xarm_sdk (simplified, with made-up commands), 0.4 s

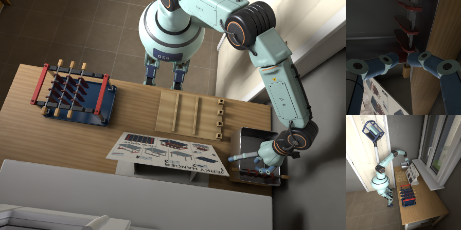R 563 413 180, 29 -8 -95, 86 -43 29, 79, tips 0 -16 147, 13 8 147, -97 56 127. Base. Camera 689 14 993, -32 6 -95, -14 99 10
arm.set_servo_cartesian([562.7, 413.0, 179.7, 162.9, -2.9, 64.4])
arm.set_gripper_position(473)
arm.move_thumb(0.0, -15.5, 147.0)
arm.move_index(13.0, 7.8, 146.6)
arm.move_middle(-97.0, 55.8, 127.3)
base.move(0.0, 0.0, 0.0)

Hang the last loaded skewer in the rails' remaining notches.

arm.set_servo_cartesian([589.0, 452.5, 166.3, 161.8, -3.9, 59.8])
arm.set_gripper_position(475)
arm.move_index(13.2, 7.8, 146.5)
arm.move_middle(-97.9, 56.3, 126.3)
base.move(0.2, 0.0, 0.0)
